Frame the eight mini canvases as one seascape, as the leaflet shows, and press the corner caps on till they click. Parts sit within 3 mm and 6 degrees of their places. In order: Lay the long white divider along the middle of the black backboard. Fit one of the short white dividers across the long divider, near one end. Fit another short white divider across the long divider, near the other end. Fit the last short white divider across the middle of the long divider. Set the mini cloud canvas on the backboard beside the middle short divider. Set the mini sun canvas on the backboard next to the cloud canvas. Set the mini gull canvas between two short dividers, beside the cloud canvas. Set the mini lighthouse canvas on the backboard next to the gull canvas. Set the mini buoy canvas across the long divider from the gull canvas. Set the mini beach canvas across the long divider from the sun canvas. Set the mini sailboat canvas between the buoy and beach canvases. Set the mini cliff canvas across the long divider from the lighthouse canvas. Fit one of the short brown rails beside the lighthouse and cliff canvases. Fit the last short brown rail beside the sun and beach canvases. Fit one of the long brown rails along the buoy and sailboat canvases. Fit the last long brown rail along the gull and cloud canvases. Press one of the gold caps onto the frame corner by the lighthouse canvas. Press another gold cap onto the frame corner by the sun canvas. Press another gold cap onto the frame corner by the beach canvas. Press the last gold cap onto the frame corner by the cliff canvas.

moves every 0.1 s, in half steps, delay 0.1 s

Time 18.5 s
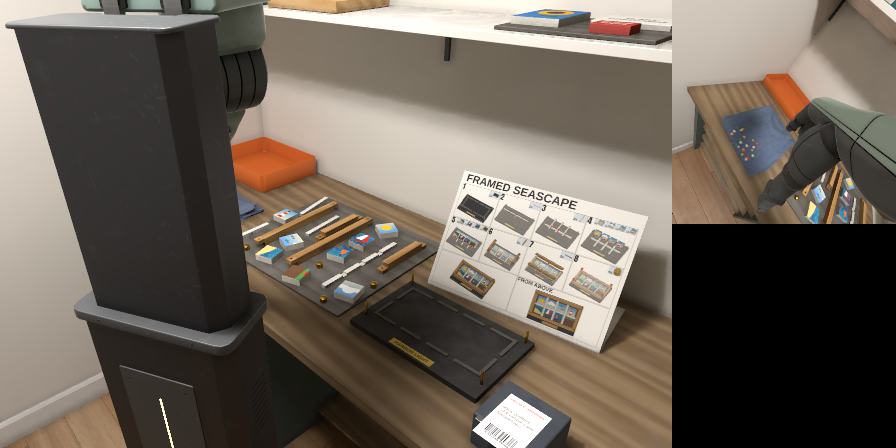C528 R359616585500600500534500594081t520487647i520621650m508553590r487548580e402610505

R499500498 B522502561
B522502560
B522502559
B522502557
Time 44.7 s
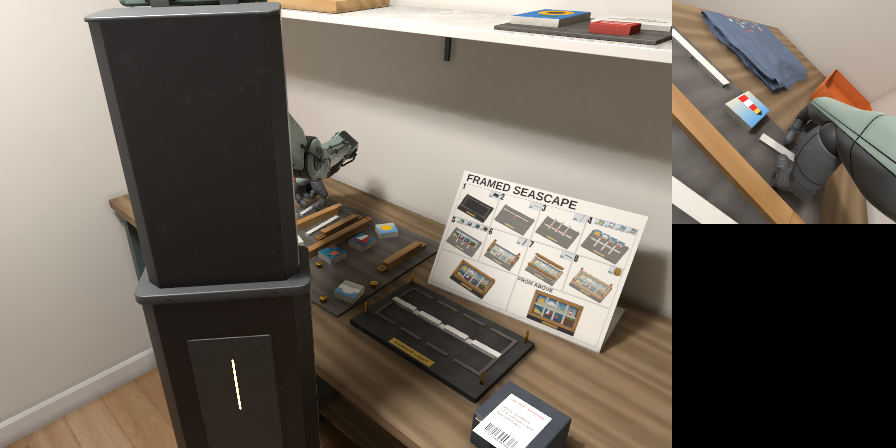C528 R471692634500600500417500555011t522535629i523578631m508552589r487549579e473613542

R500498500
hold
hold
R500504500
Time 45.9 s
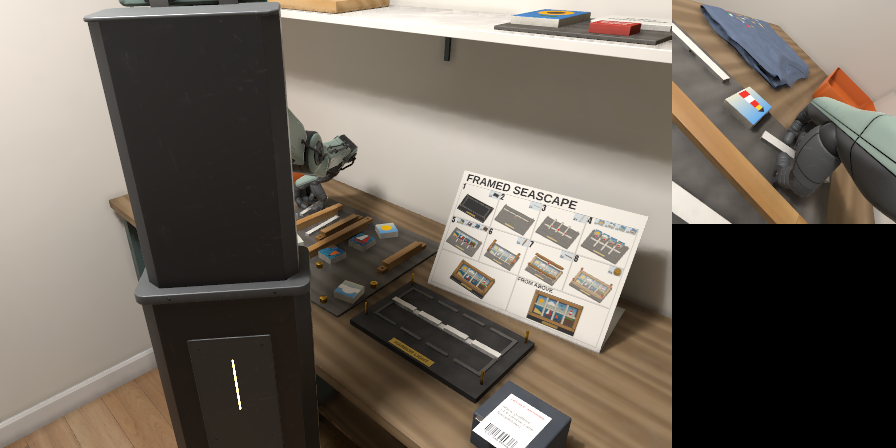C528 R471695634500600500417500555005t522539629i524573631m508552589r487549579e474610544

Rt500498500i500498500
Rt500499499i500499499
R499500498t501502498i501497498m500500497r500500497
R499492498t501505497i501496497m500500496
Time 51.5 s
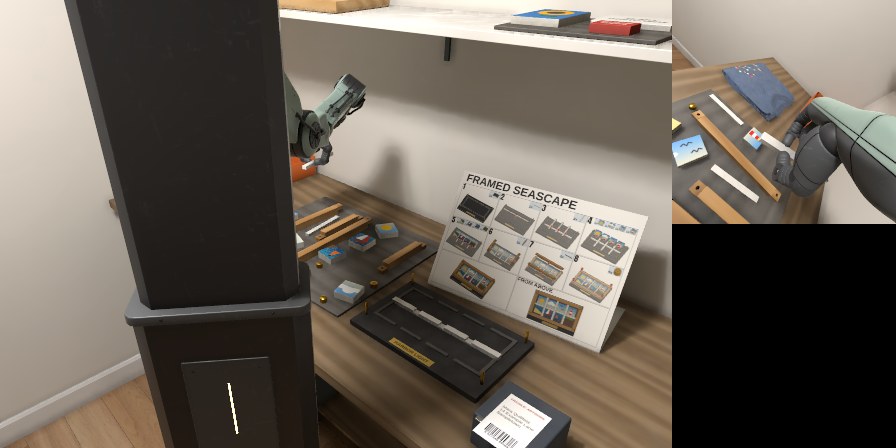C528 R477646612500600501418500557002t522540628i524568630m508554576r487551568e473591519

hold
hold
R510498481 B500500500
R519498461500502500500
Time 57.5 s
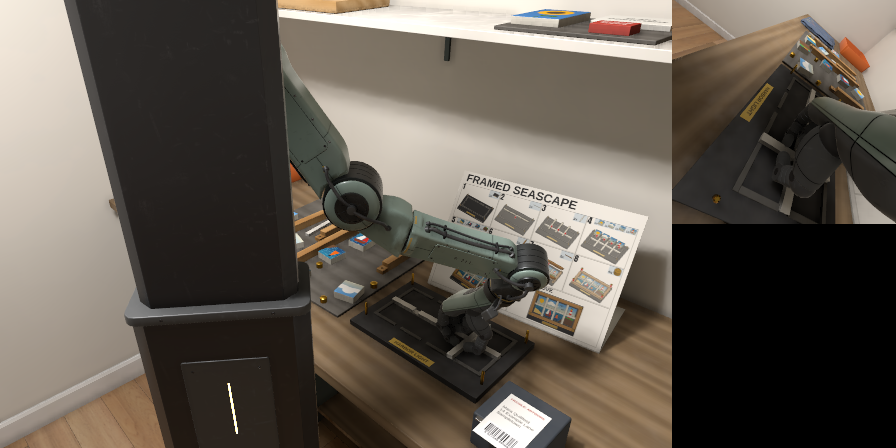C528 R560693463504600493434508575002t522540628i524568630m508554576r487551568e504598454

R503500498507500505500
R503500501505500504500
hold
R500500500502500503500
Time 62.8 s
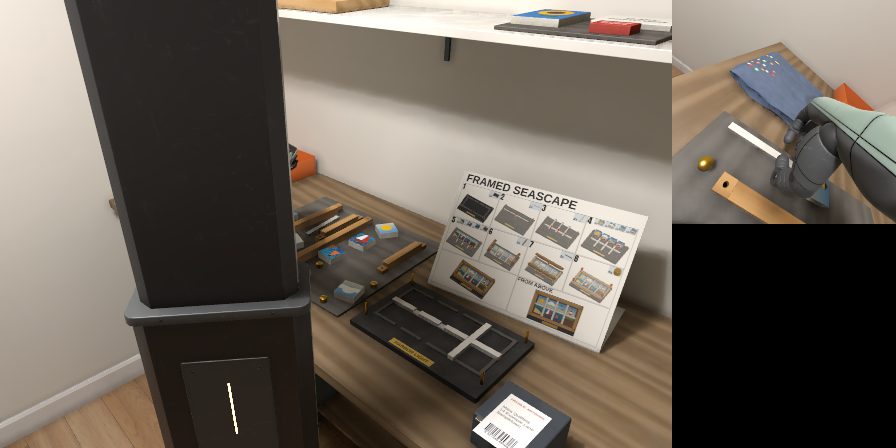C528 R433684601501600499429501571011t522535629i523578631m508553589r487548579e452605501

hold
R500500500
hold
R501506502
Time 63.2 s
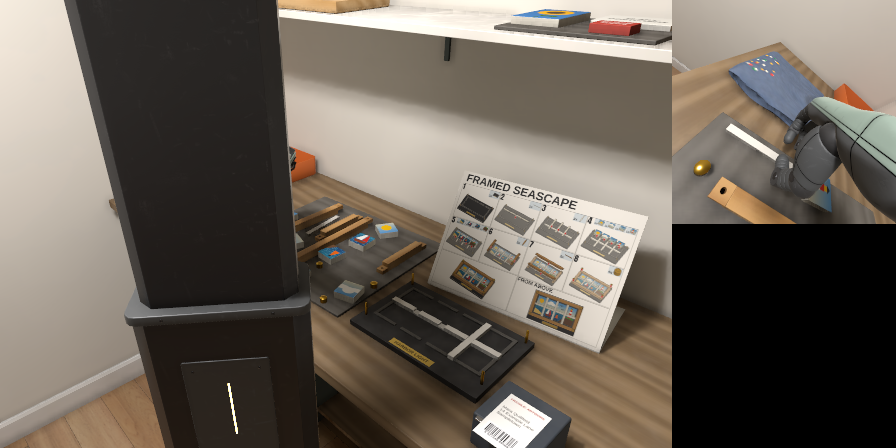C528 R432685602501600500429501571011t522535629i523578631m508553589r487548579e452604501

R500528500500498500500
R498544501
R497540499
R500526500t500502500i500497500
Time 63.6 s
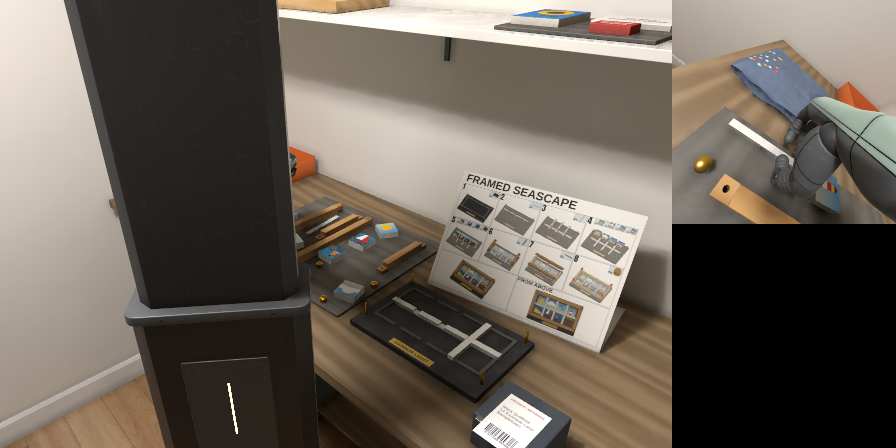C528 R432691602501600499429501570011t522535629i523578631m508553589r487548579e452603504

R501518497t500505500i500495500
R500510500503500501500
Ri501495500
Ri500495500
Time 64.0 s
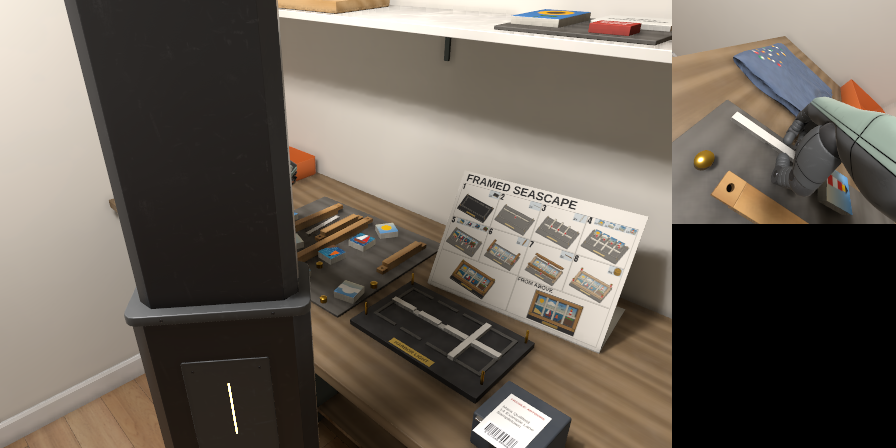C528 R432695602500600500429500570006t522538629i524573631m508553589r487548579e452602506

Rt500501500i500495500
Rt500497500i500499500
Rt500500499i500499499m500500499r500500499
R502500499t501503498i501497498m500500496r500500497
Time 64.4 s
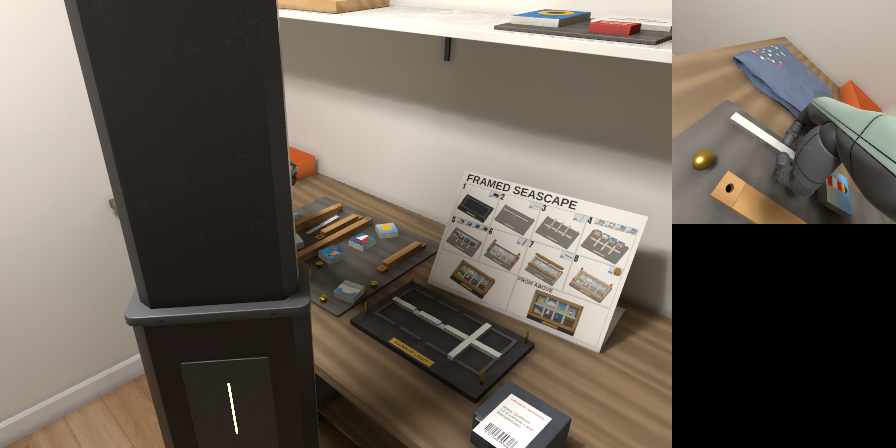C528 R432695602500600501429500570003t522539629i524570631m508553589r487548579e452602506

R500492500t501505497i501495497r500500496
R500480500t501504498m500500496
R499466498t501505498i501494498m500500496r500500497
R499464498t500505499m500500496r500500497
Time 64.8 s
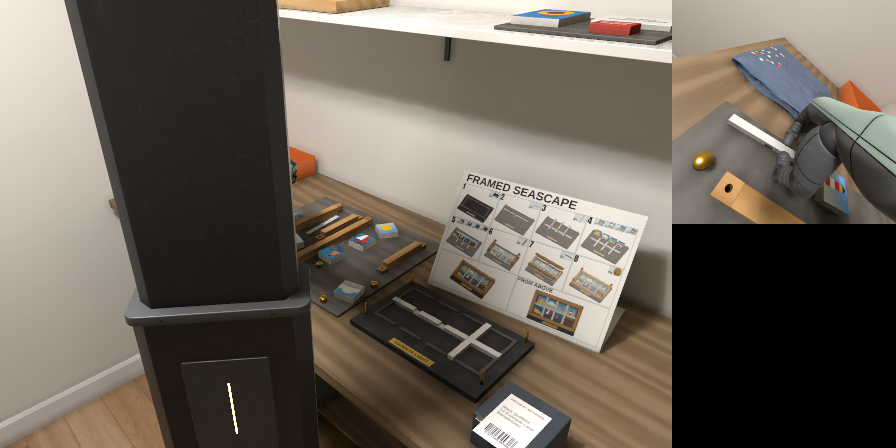C528 R432693602500600501429500570002t522540627i525568630m508553585r487549576e452603505

R500478500i501495498m500500496r500500497
Rm500500496r500501497
Rm500500496r500501497
hold
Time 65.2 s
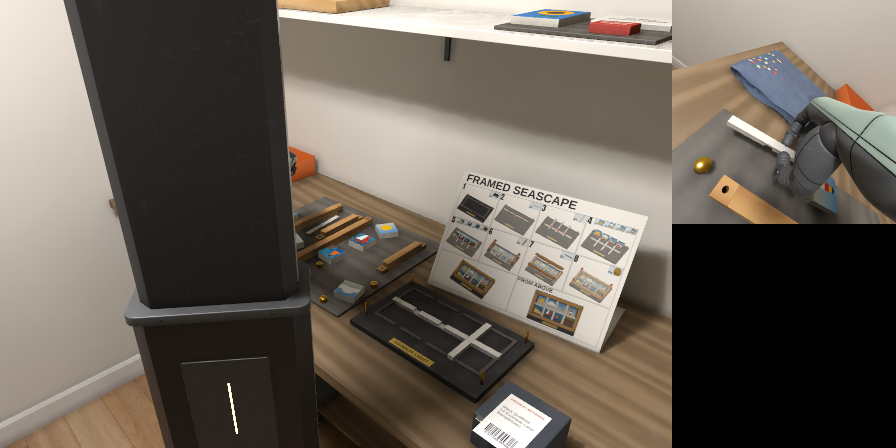C528 R432688602500600501429500570002t522540628i525568630m508553580r487549572e452604502

R500494500m500501497r500501497
R502480496
R512466489
R532456470r500502499
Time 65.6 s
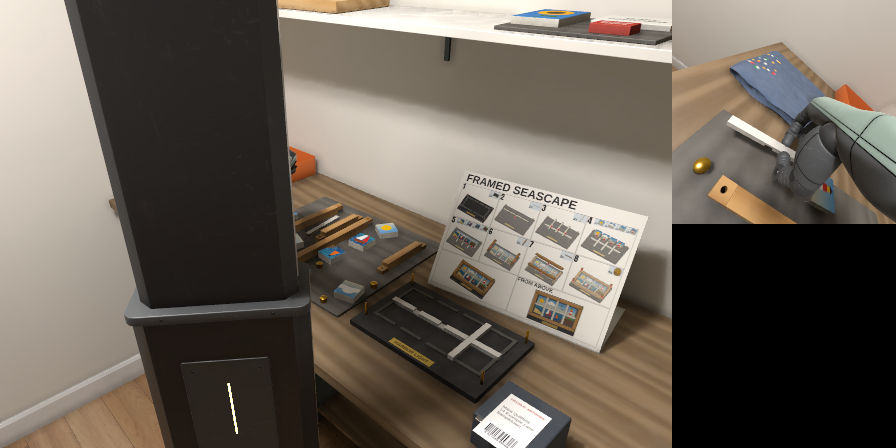C528 R432686602500600501429500570002t522540628i525568630m508554576r487550569e452604501

R550456455498502501500
R563472441
R572486433
R576496431497502499500
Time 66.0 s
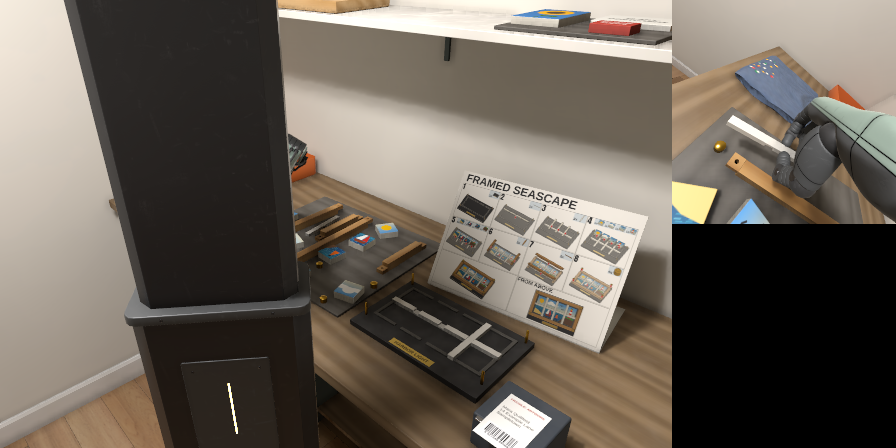C528 R442678592500600501429499571002t522540628i525568630m508554576r487552568e454609490

R576502431
R575504430497502499500
R577502429
R578500430
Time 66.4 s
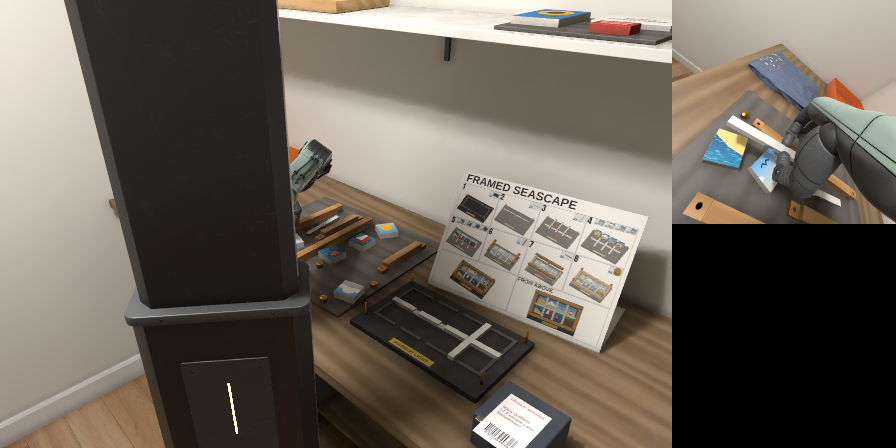C528 R459677577500600501430500572002t522540628i525568630m508554576r487552568e456612477

R578502430497502499500
R575502430
R575502430497502499500
R577502429
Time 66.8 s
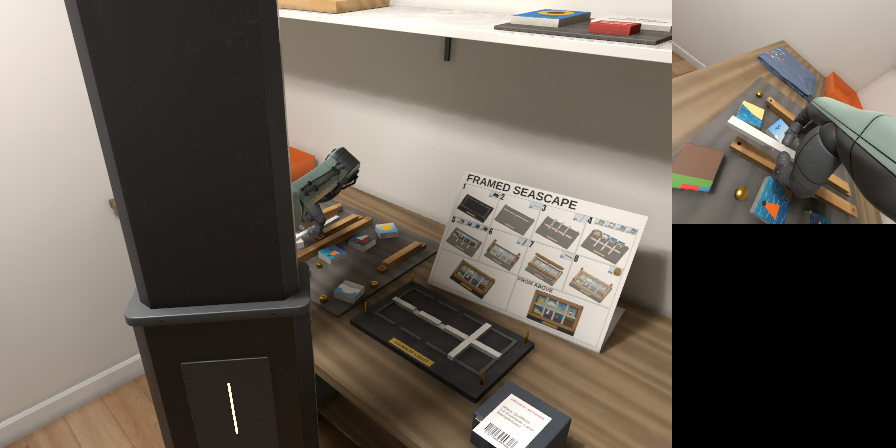C528 R476677562500600500431499573002t522540628i525568630m508554576r487552568e456613470

R578502430499502498500
R576502431
R575502430497502499500
R577502429
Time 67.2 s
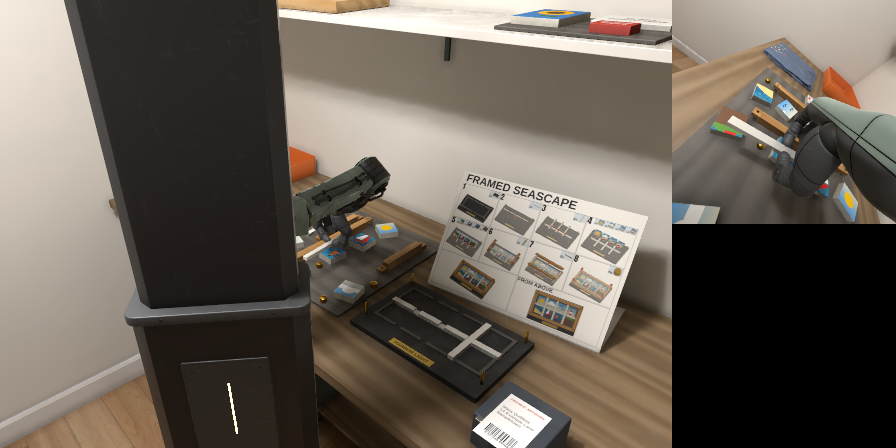C528 R493677546500600501432499574002t522540628i525568630m508554576r487552568e457613466

R578500430
R578500430497502499500
R578500430
R578502430
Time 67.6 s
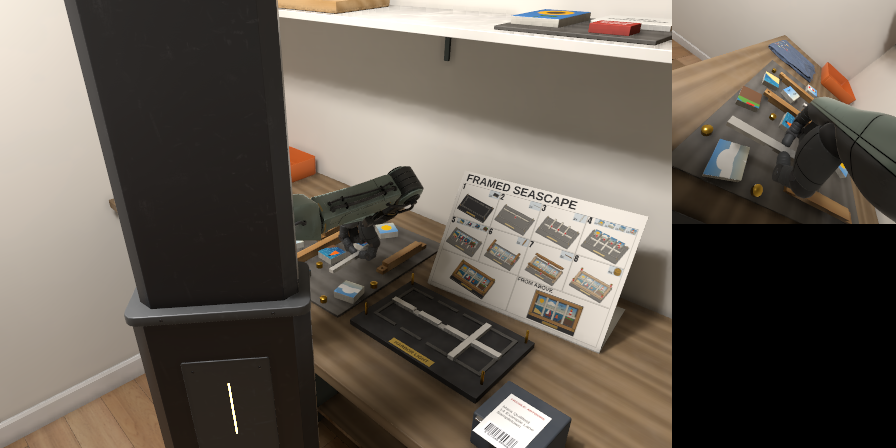C528 R510677531499600501434499575002t522540628i525568630m508554576r487552568e461613466

R578500430495502499500
R577502429
R577502429497502499500
R578506430
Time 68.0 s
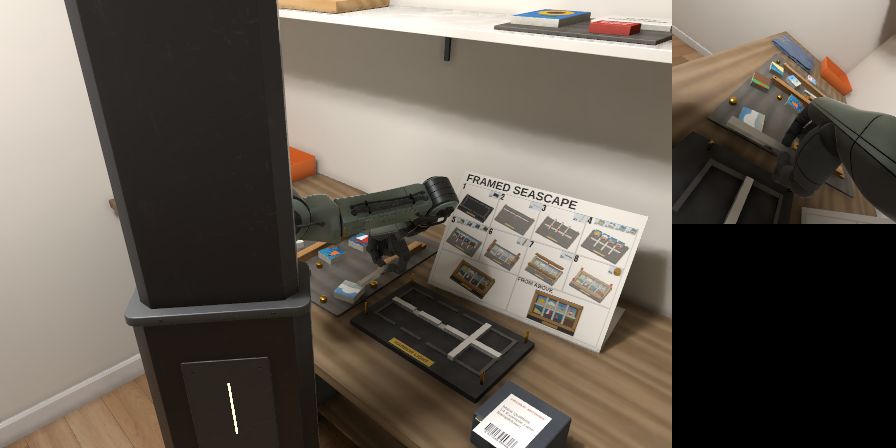C528 R526677515499600500435500576002t522540628i525568630m508554576r487552568e471611466

R573516435
R561532445
R545542458497502499500
R525542479
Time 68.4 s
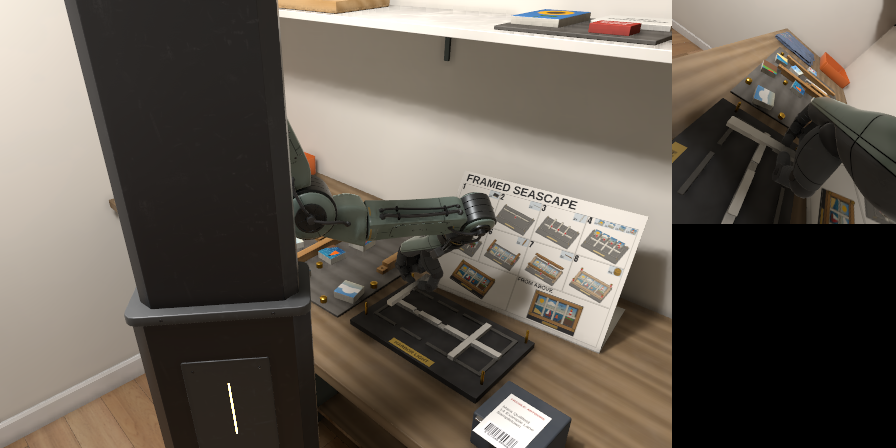C528 R542681501499600500435499576002t522540628i525568630m508554576r487552568e484608465

R508536493
R500524500
R500512500
R500506500
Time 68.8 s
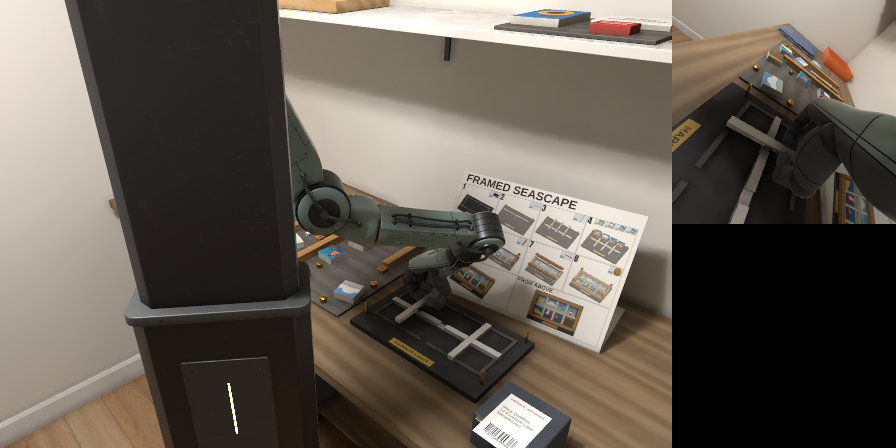C528 R545689498499600499436500577002t522540628i525568630m508554576r487552568e489606465

R500504500
hold
Rt502505499i501494497
hold
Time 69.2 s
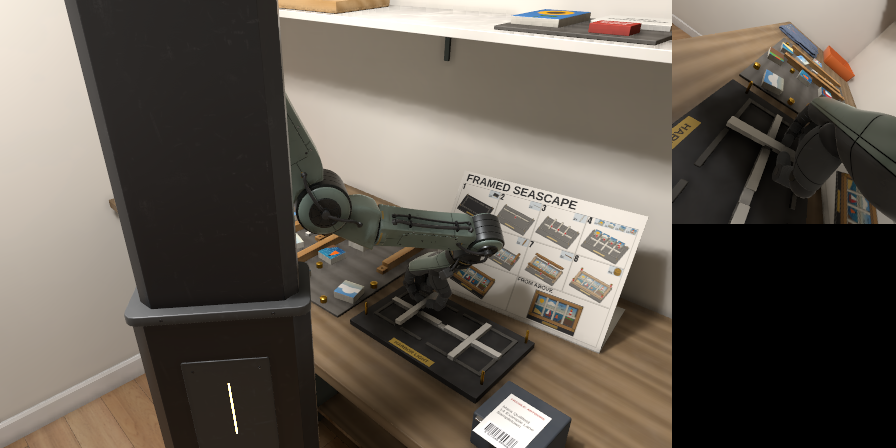C528 R545690498499600499436500577002t522540628i525568630m508554576r487552568e489606465

hold
R500500500499500498500
R499500498497502490500
R499500498496502484500
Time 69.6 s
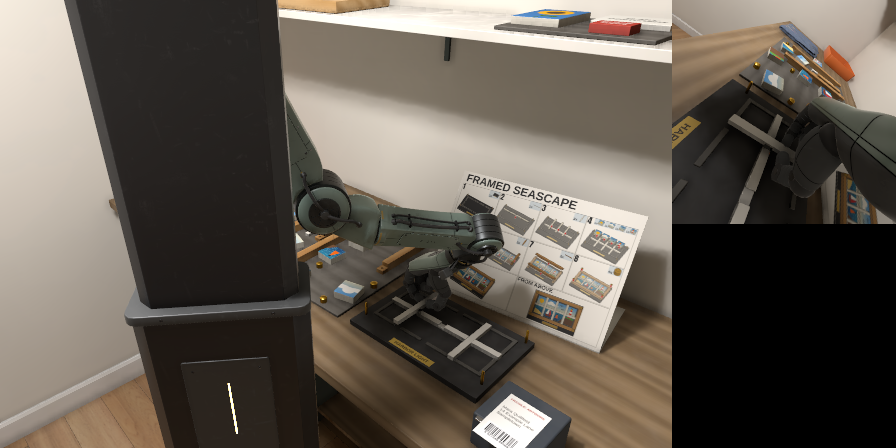C528 R545690498500600499436501577002t523540629i525568630m508554576r487552568e489606465

R497502499496500489500
R498504501497500495500
R501506502
R504504502
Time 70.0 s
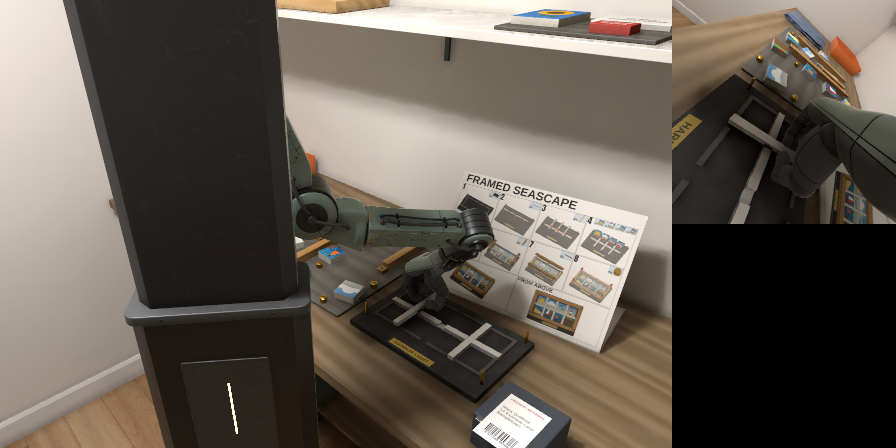C528 R545691498508600496437508577002t523540629i525568630m508554576r487552568e483608465

R503504501
R500504500
R499504498
R497504499
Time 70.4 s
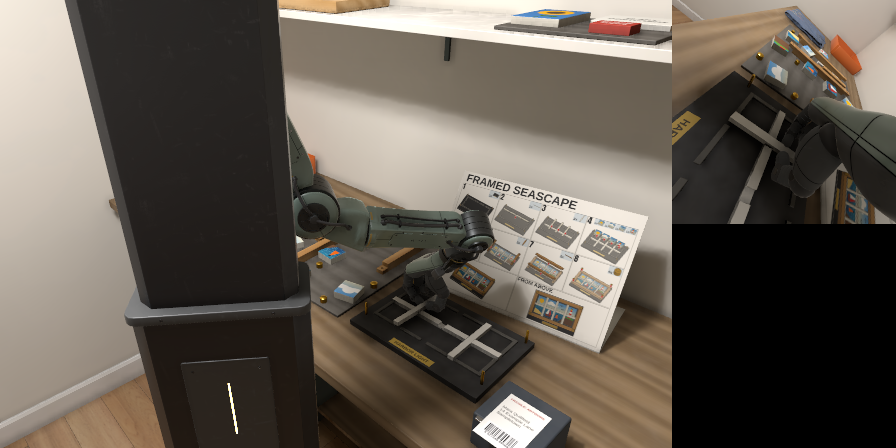C528 R546692498508600496437509577002t523540629i525568630m508554576r487552568e484608465

R498504501
R497504502
R497504502501500502500
R498504504502500503500
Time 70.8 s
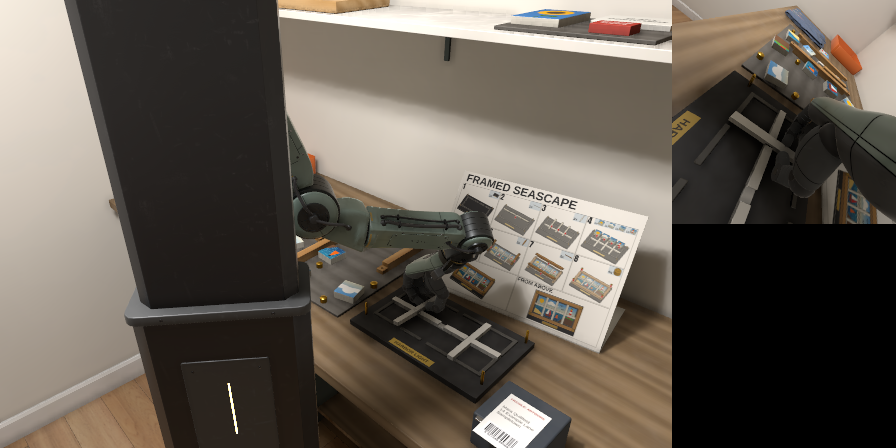C528 R545692498508600496437509577002t523540628i525568630m508554576r487552568e483608465

R499504503505500504500
R500504500506500506500
R501504497506500506500
R501506497505500504500
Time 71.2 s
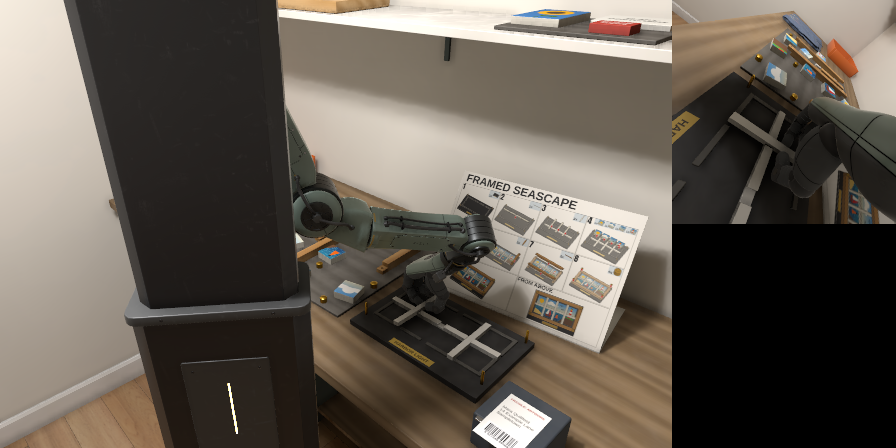C528 R545692498505600499437504577002t523539628i525567630m508554576r487552568e486607465

R499506498
R499506498501500502500
hold
hold
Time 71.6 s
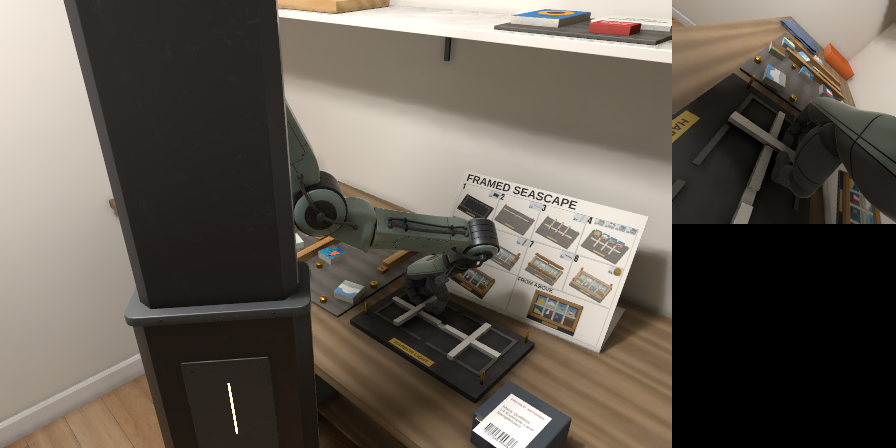C528 R545693498503600501437501577002t523539628i525567630m508554576r487552568e487606465

R497492499
R497482499
R500484500
R500492500
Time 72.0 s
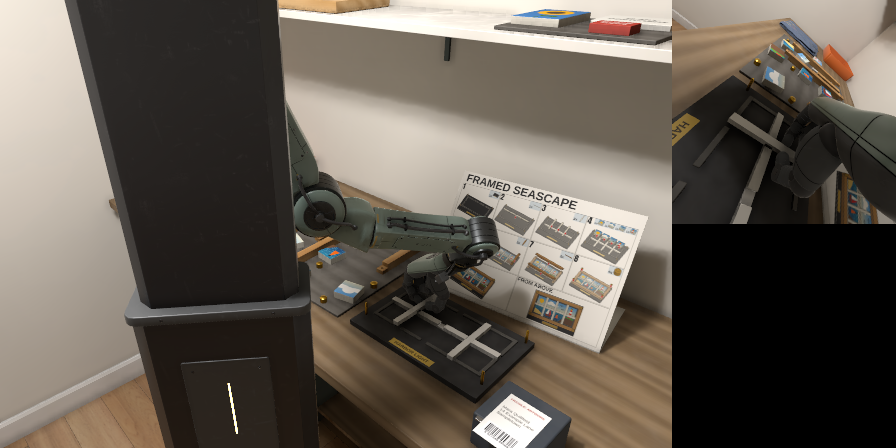C528 R545691498503600501437501577002t523539629i525567630m508554576r487552568e486607464

R500496500
hold
hold
hold
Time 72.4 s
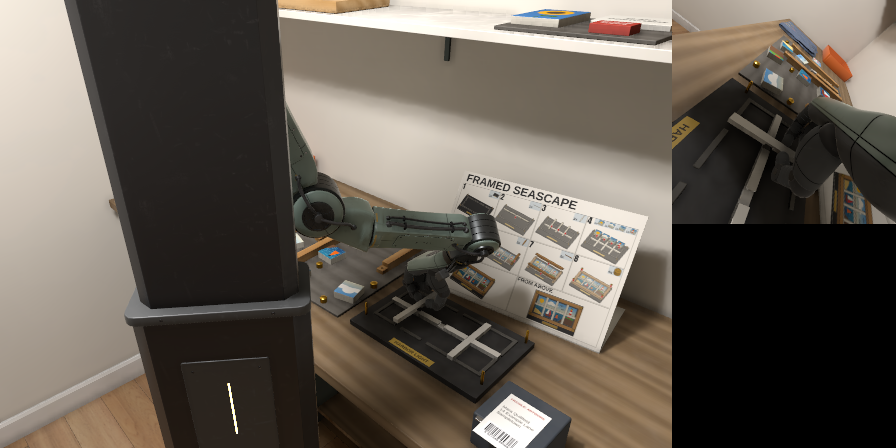C528 R545690498502600501437501577002t523539629i525567630m508554576r487552568e486607464

R502500499501496497500
R501504497499492489500
R499506498496492489500
R498506501496496493500
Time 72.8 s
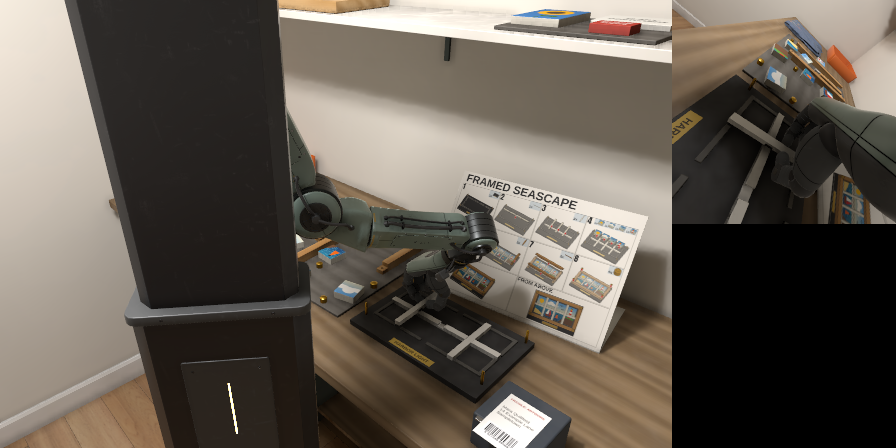C528 R545690498507600500434504575002t523539629i525567630m508554576r487552568e485607464

R501504502498500497500
R501504502
R503504501
R502504499t500506498i501495498
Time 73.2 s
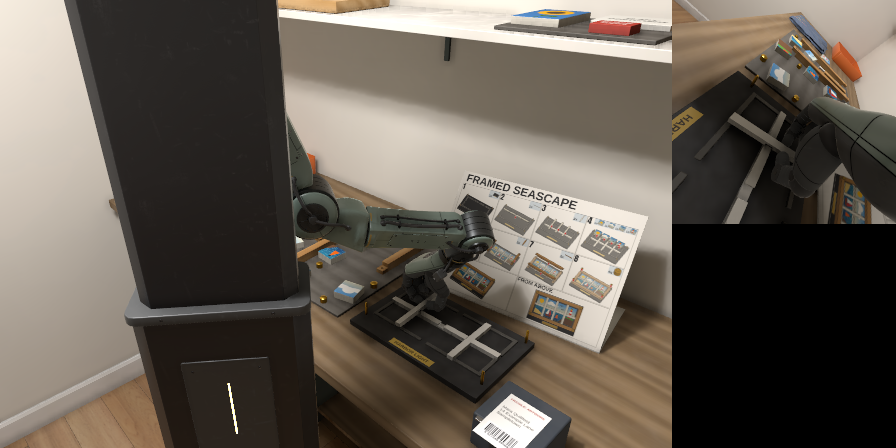C528 R546691498509600499434507574002t523539629i525567630m508554576r487552568e483608465

R499504498
R497504499
R498504501
R498504501
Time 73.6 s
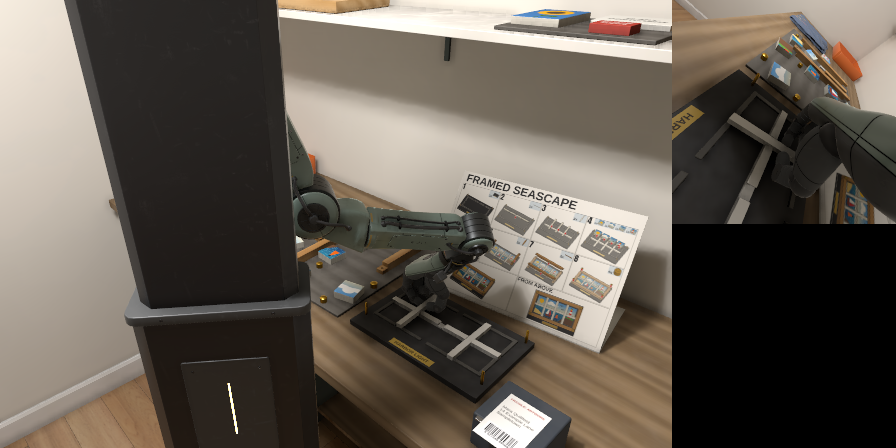C528 R546692498509600499434507574002t522539629i525568630m508554576r487552568e484608465

R497502502
R498502504501500502500
R499502503504500502500
R503502501505500504500
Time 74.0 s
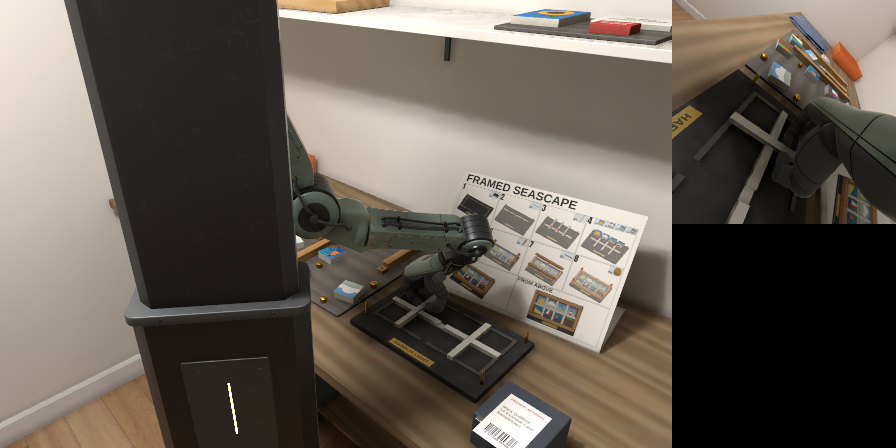C528 R545693499509600500434506574002t522539629i525568630m508554576r487552568e484608465

R502502499505500504500
R501500497504500502500
R498502497504498502500
hold
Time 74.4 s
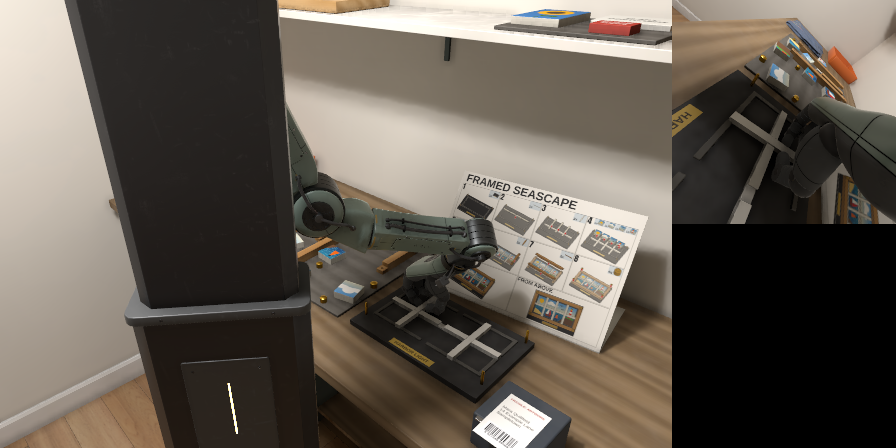C528 R545693498506600503433502575002t522539629i525568630m508554576r487552568e486607464

R500502500501500502500
R500502500
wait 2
Rt500503499i500498499
R500500500t500501500i500499500
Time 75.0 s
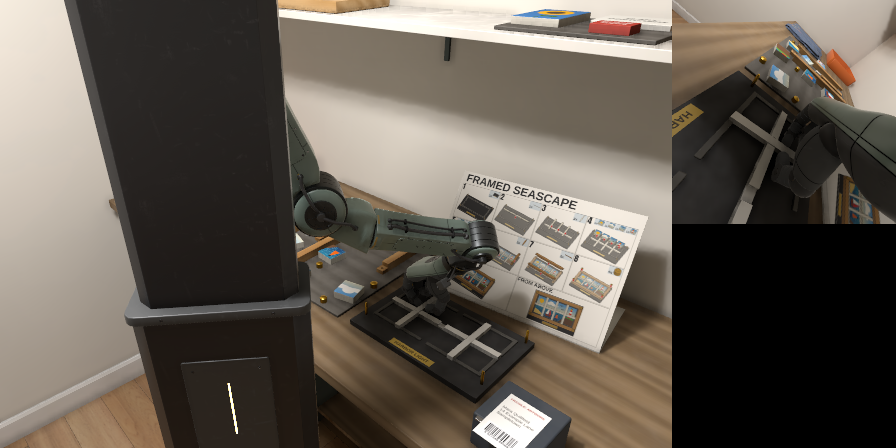C528 R545693498505600504433500574002t523539629i525568630m508554576r487552568e487606464

Rt500499500i500501500
hold
Rt500499500i500501500
R500498500t500499500i500502500
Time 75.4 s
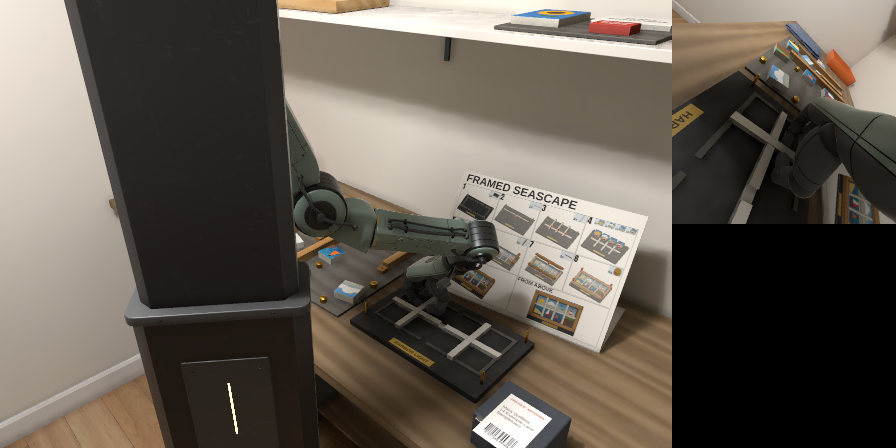C528 R545693498505600504433500574004t522538629i525569630m508554576r487552568e487606464

R500482500t500495500i499506500m500500501r500500501
R498464504500502500500t500493500i499509500m500499506r500498505
R486452520500506500500t500496499i499507500m500500507r500499506
R474452540498510501500t500501499m500500507r500499506
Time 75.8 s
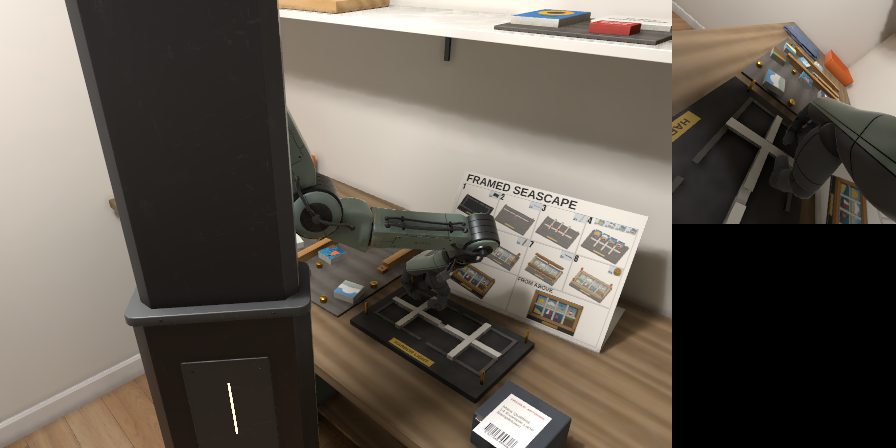C528 R545688499505600504434500575013t523532629i524576630m508553579r487551570e485607464

R458468563498516501500m499500507r500499506
R447484581501522502500m499499506r500498505
R442494588501526502500t500501500r500498504
R443498590501526502500m500500502
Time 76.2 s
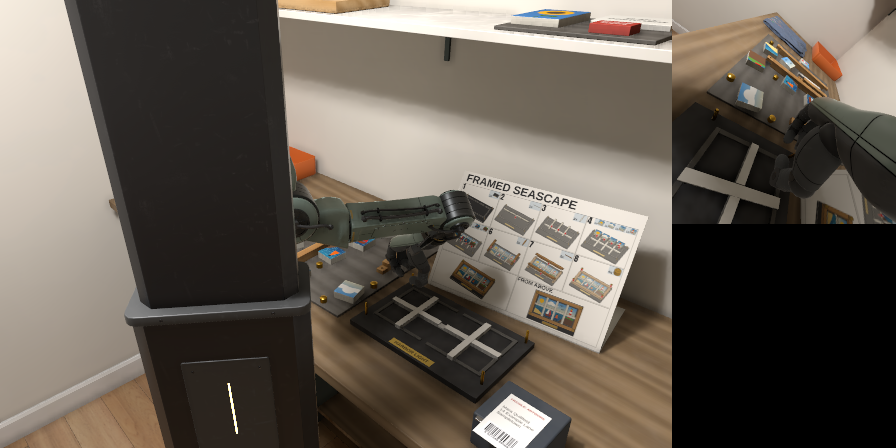C528 R535682514505600502445501584012t522534628i524578630m508552588r487549578e474611465

R441500591501526502500
R441500591501526502500r500500501
R442500588503524501500
R442500588503524501500
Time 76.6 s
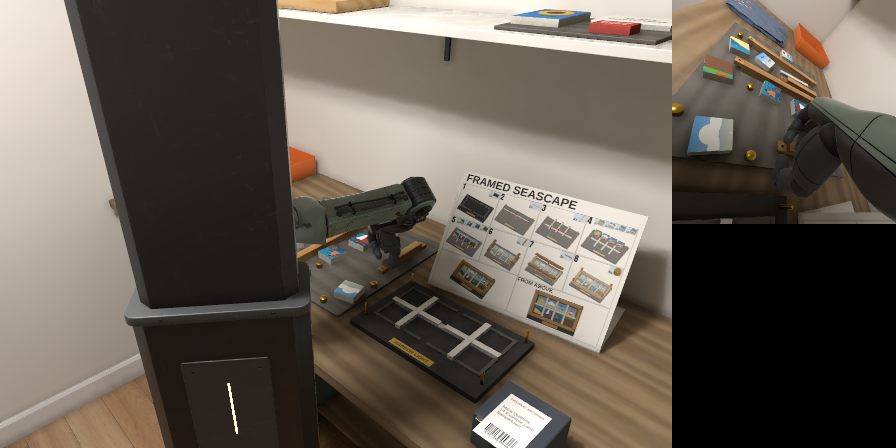C528 R522681533504600500462502593012t522535628i524578630m508553589r487548579e463613466

R443500590504526502500
R442500588504526502500
R443500590503526501500
R441500591503526501500
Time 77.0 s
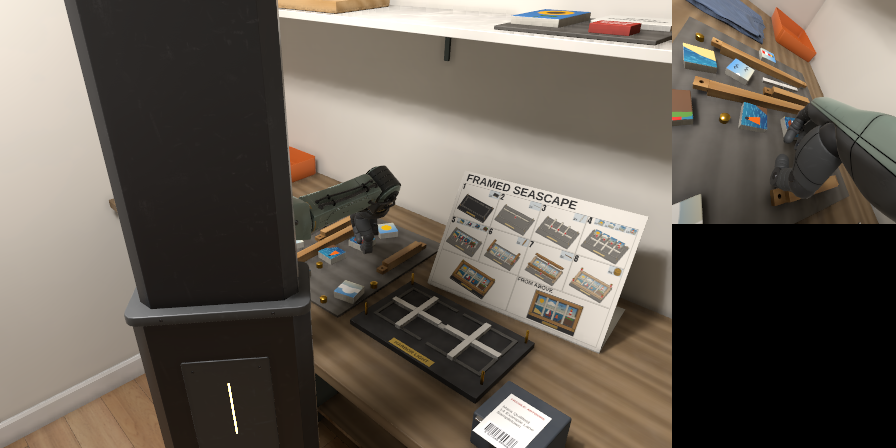C528 R509681553503600499481502598011t522535628i524578630m508553589r487548580e457613466

R440500589503524501500
R440500589503524501500
R443500590504526502500
R443500590504526502500
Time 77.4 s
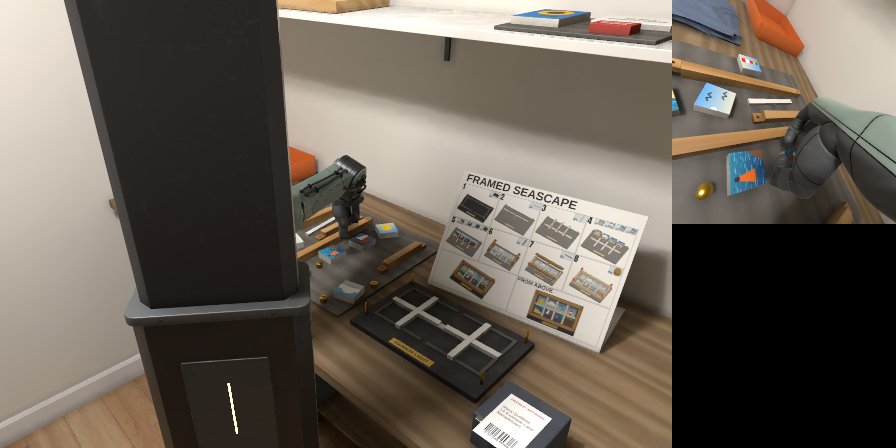C528 R496681572502600498500502600011t522535628i524578630m508553589r487548580e456613469

R441502591503524501500
R442502588503524501500
R451506576503520501500
R461512561503516501500
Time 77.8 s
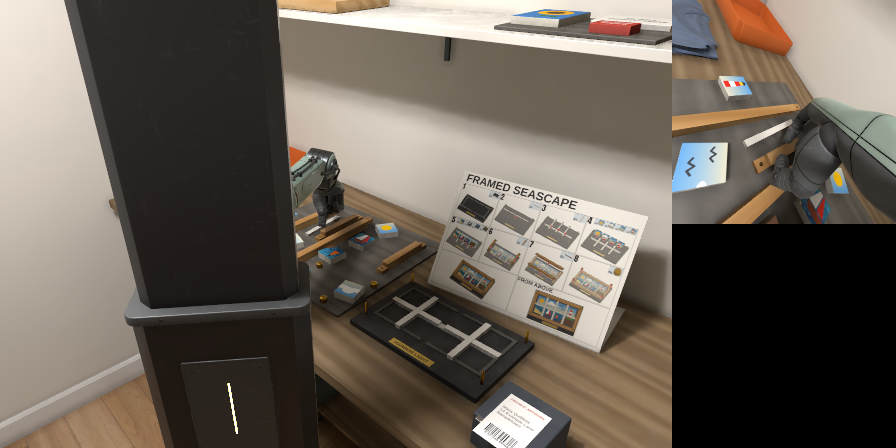C528 R484682592500600499519501598011t522535628i524578630m508553589r487548580e457611479

R474514540503512501500
R485512522
R493508508
hold
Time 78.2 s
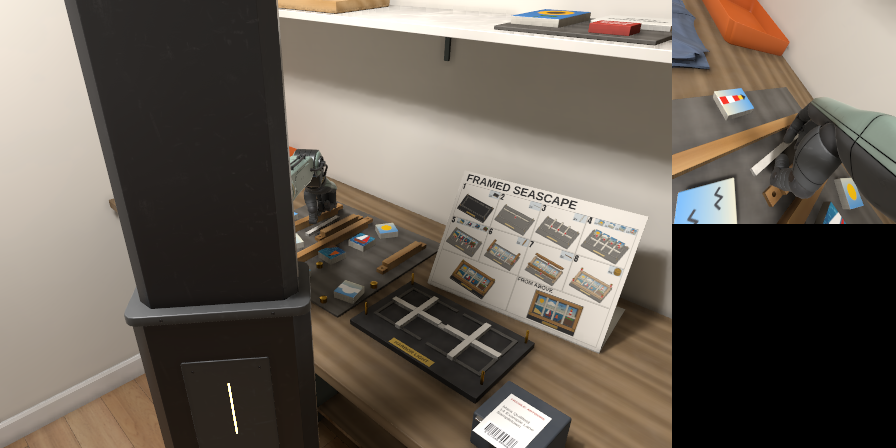C528 R479685599500600500526500597011t522535628i524578630m508553589r487548580e456609487

hold
hold
R500512500500502500500
R502526499
R500532500
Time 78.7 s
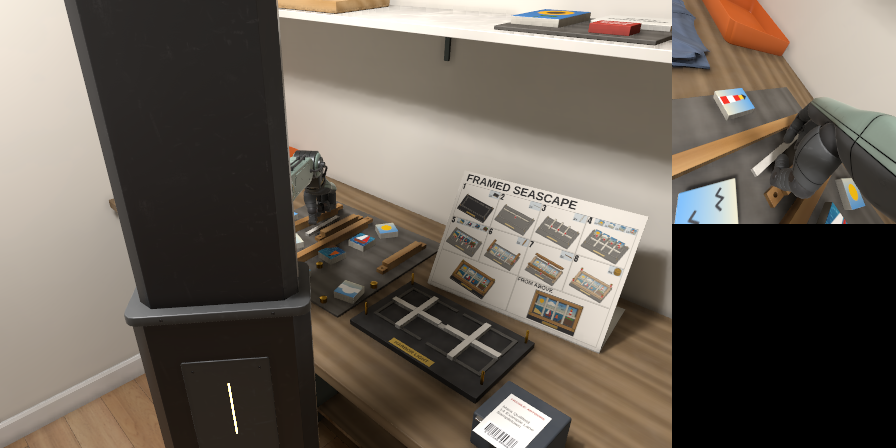C528 R479686599500600500526500596011t522535628i524578630m508553589r487548580e456609487

R501530502500496500500
R500518500500484500500
R501506497502470499500
R501500497502464499500
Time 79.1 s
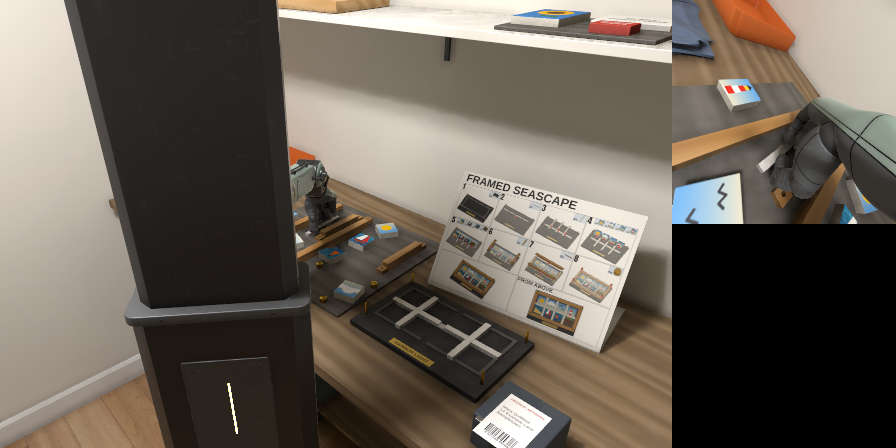C528 R479692599500600499521501598011t522535628i524578630m508553589r487548580e457609490

R502500499500464500500
R503500501498464501500
R503500501500464500500
R502500499501464502500
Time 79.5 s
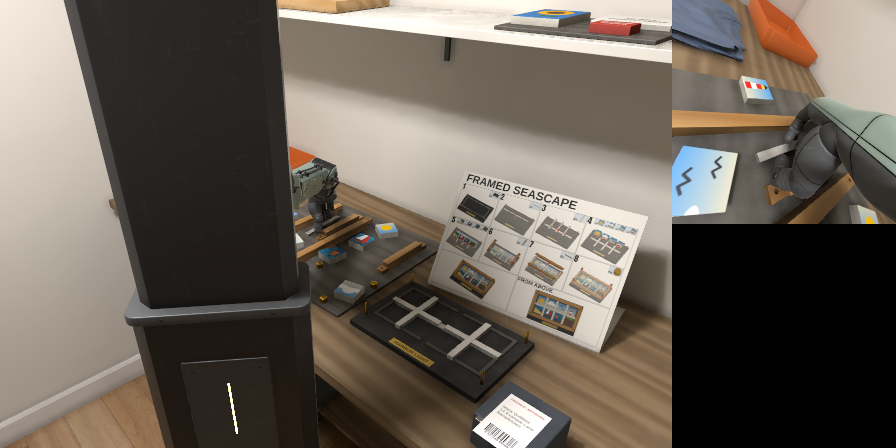C528 R479692599501600500493500600011t522535628i524578630m508553589r487548580e461608492

R501500497499464503500
R502498499498464501500
R502500499500462500500
R502500499500462500500
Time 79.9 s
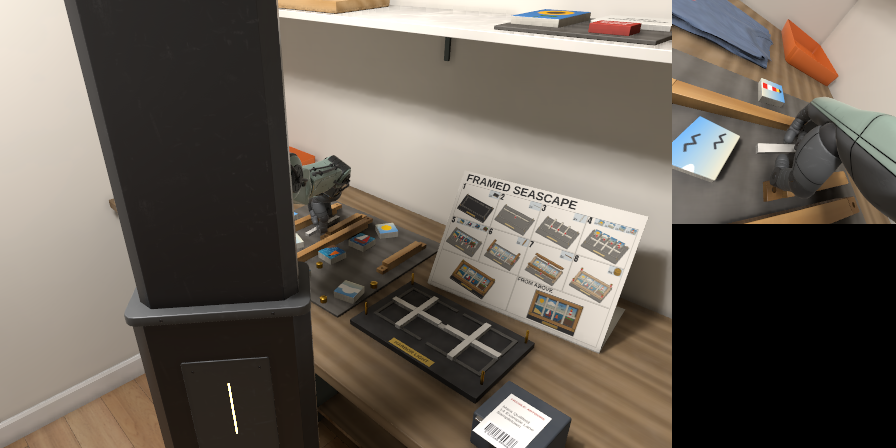C528 R480692599500600500466500594011t523535628i524578630m508553589r487548580e465605497

R503500501500464500500i499499500
R501500502498464501500
R500500500498464501500
R502498499500464500500
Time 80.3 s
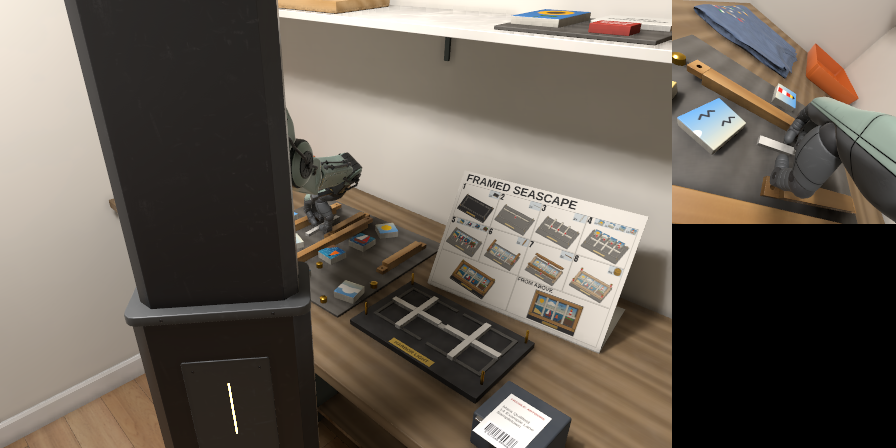C528 R480692599500600500440500580011t523535628i523577630m508553589r487548580e470600505

R500500500500466500500
R492500507498480501500
R485498513
R479498516
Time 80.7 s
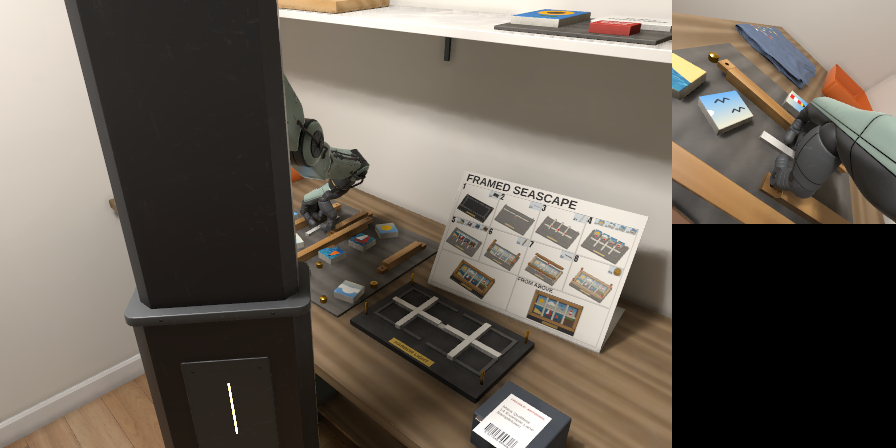C528 R479692599500600501424500565011t523535628i523577630m508553589r487548580e475593515

R481498515500500500500
R498498501
R515494487
R515496487
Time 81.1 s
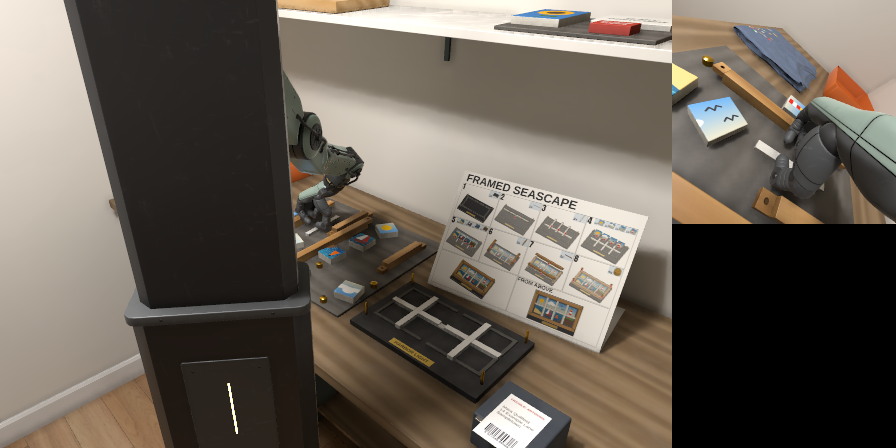C528 R476692602500600500424500564011t523535628i523577630m508553589r487548580e474592517

hold
hold
R498500501
hold
